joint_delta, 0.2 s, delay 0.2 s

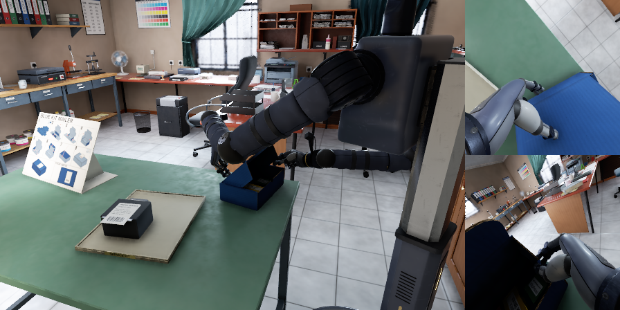R joints -13 15 -34 109 -56 -43 141, 471 -83 914, 72 55 -43, 61 -79 0, 6, tips 19 36 124, 24 58 126, 7 56 126, -10 43 56, -22 42 50. L joints 50 16 -49 63 59 -92 53, 547 83 922, -65 -39 -65, -66 -15 74, 90, tips 16 6 125, 24 -99 126, 7 -99 125, -10 -40 66, -22 -39 60. Torso joints 821. Base. Camera -257 871 1425, 67 -64 -37, -70 -72 -1

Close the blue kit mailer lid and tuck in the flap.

R460537511567526485478500t496499501i499500500m499502500r500497510l501497509 L484524492545509508540501t500500500i500501500m500500500r500500500l500500500 B500500500
